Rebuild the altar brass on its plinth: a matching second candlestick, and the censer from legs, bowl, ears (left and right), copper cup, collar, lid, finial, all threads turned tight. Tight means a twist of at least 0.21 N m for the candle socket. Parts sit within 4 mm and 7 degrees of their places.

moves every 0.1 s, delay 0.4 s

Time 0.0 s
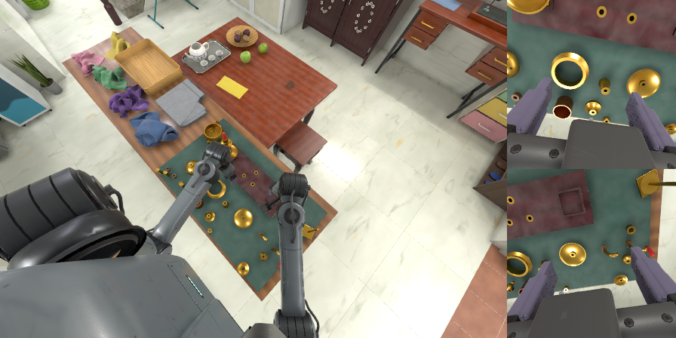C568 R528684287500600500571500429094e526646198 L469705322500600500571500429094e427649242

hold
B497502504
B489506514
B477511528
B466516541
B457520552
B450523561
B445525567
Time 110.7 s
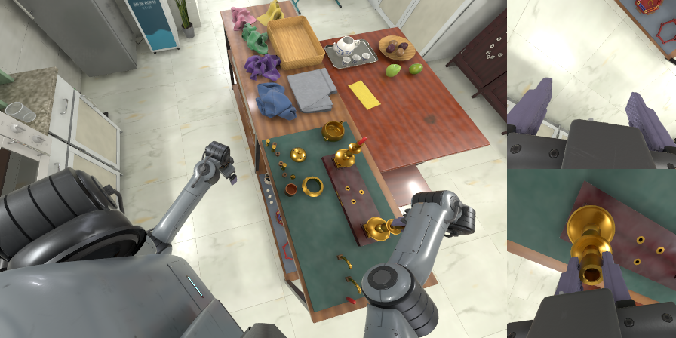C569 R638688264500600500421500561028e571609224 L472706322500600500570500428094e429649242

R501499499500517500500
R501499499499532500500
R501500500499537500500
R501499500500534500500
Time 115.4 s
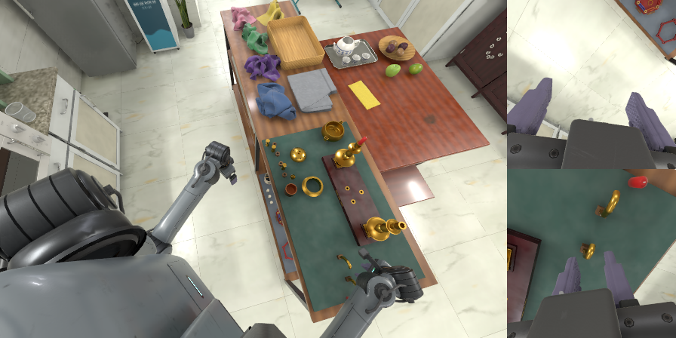C569 R604707223500600500437500422033e533651172 L472706322500600500570500428094e429649242

R498515471500467500500
R498515472500472500500
R498514474500481500500
R498511479500489500500
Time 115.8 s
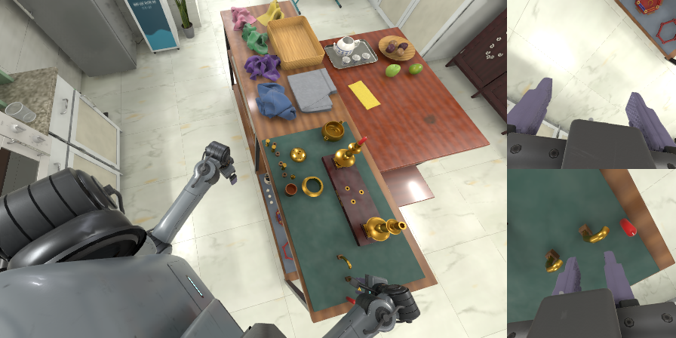C569 R603714210500600501485500401033e524651169 L472706322500600500570500428094e429649242

R499507487
R500504493
R500502497499500500500
R500500499
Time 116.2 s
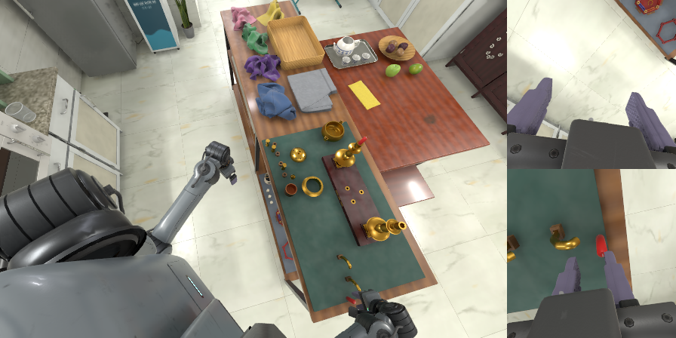C569 R602720198499600500522501402033e518651168 L472706322500600500570500428094e429649242

hold
hold
hold
hold
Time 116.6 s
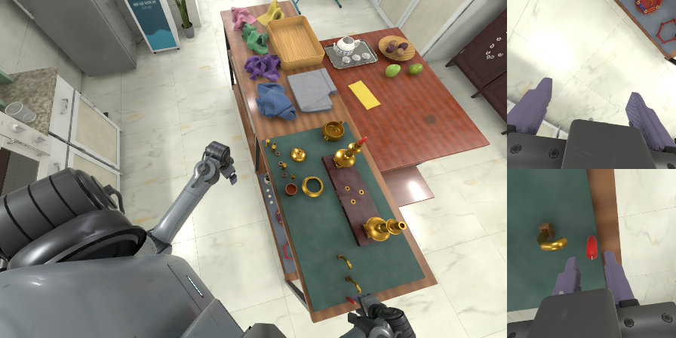C569 R602721195499600500524500403033e517651167 L472706322500600500570500428094e429649242

R499501500
hold
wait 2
R500506500
R500512500
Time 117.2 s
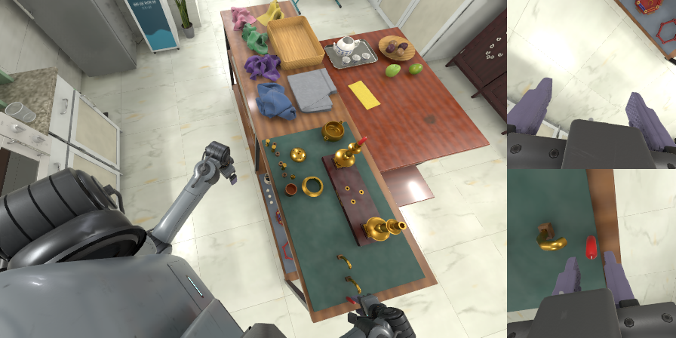C569 R602722195499600500524500403033e517651167 L472706322500600500570500428094e429649242

R500518500501500499500
R500521500
R500517500500500500500
R501510500500500500480
R501504500
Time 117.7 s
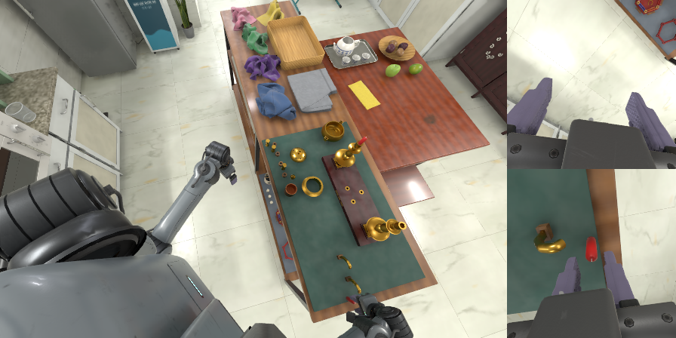C569 R602724195499600500524500403033e518651167 L472706322500600500570500428094e429649242

R499502500
hold
hold
hold
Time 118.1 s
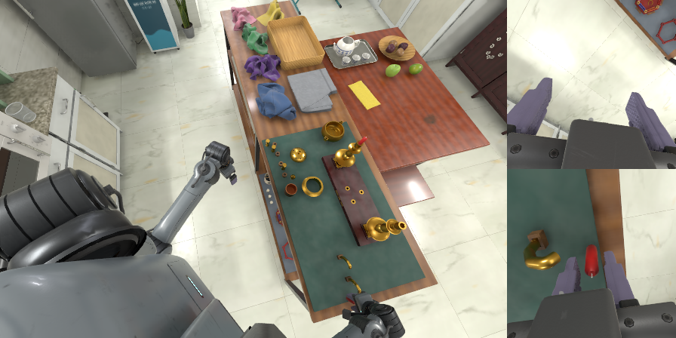C569 R602731195500600500524500403033e519651168 L472706322500600500570500428094e429649242

hold
hold
hold
R500493500
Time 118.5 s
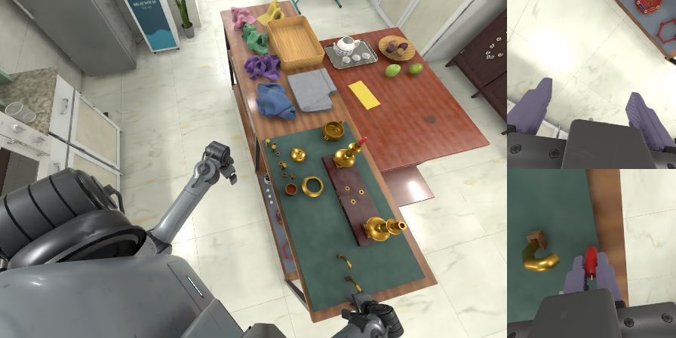C569 R602732195500600501524501403016e519651168 L472706322500600500570500428094e429649242

R500484502
R499472509
R497461517500501500500
R495455523500503500500
R496454526500504500500
R500455530500504501500
